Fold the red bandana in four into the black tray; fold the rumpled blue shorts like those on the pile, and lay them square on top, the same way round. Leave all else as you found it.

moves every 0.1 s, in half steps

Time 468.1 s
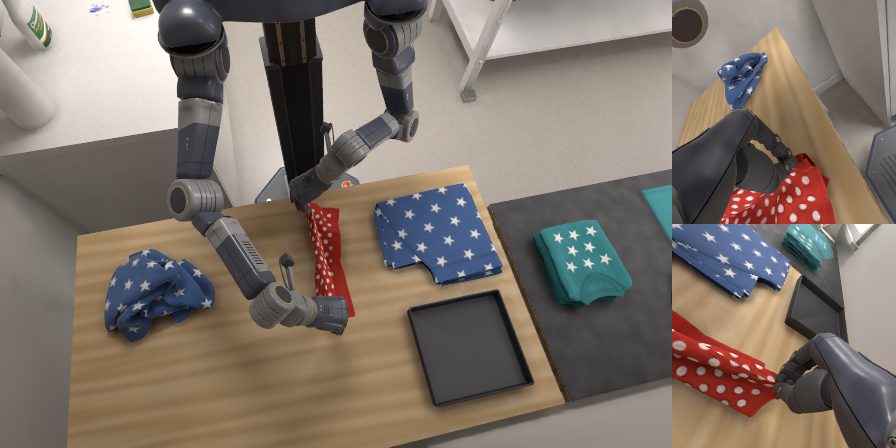C567 R501742298500600500600500509000t515544623i518556625m505550624r487548622l472550609e426696352 L483742376500600500595500531000t513457622i521457623m508447626r487452622l473451610e550731432

R469528494 L470530497
R471528495 L470530497499498502500
R472528493 L468528496
R469528494 L468528496
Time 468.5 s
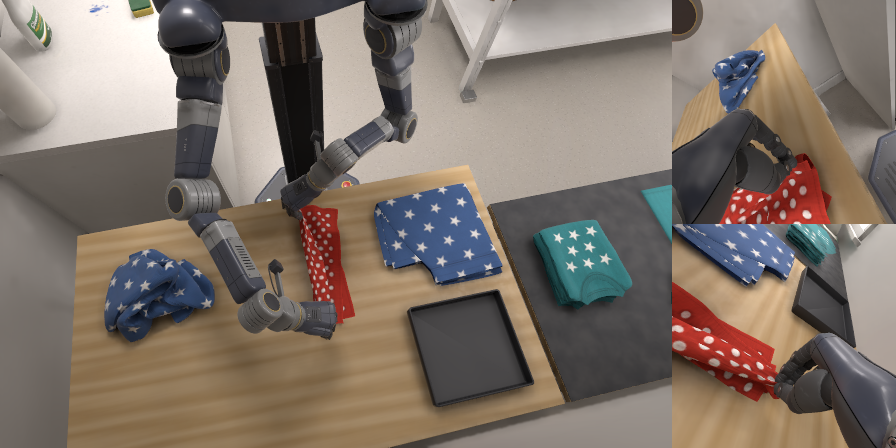C567 R494749297500600500600500509000t515544623i518556625m505550624r487548622l472550609e424698354 L477749374500600499595500531000t513457622i521457623m508447626r487452622l473451610e548731431

R469528494 L470528497
R471526495 L470528497
R475524495 L471526498
R480520495 L478522499
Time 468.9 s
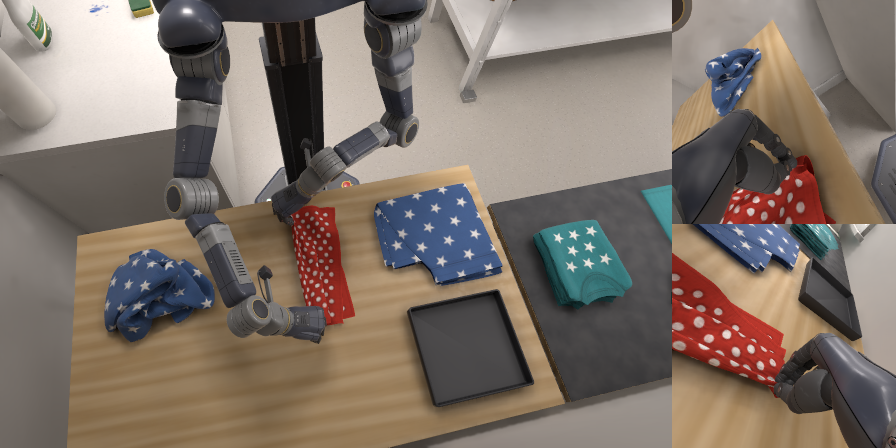C567 R488755295500600500600500509000t515544623i518556625m505550624r487548622l472550609e423700355 L471755373500600499595500531000t513457622i521457623m508447626r487452622l473451610e549730428

R485514498 L484516500
R491508500 L490510501
R496504500
L498502503
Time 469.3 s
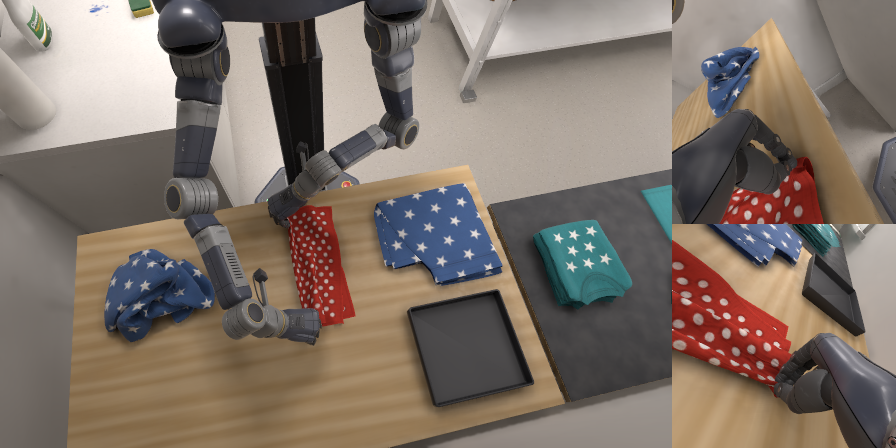C567 R485757295500600500600500509000t515544623i518556625m505550624r487548622l472550609e422701356 L468757372500600499595500531000t513457622i521457623m508447626r487452622l473451610e548730427

hold
hold
R499492502 L498494503
R497484501 L494486503
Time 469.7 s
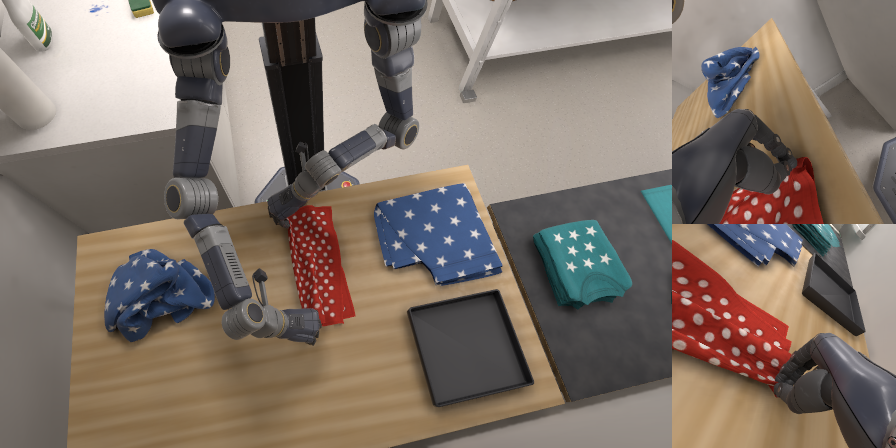C567 R485757295500600500600500509000t515544623i518556625m505550624r487548622l472550609e422701356 L468757372500600499595501531000t513457622i521457623m508447626r487452622l473451610e549730426

R494474499 L487476502
R488464498 L485468503503502499500
R483456497501500498500 L481460501
R481452496 L477454501
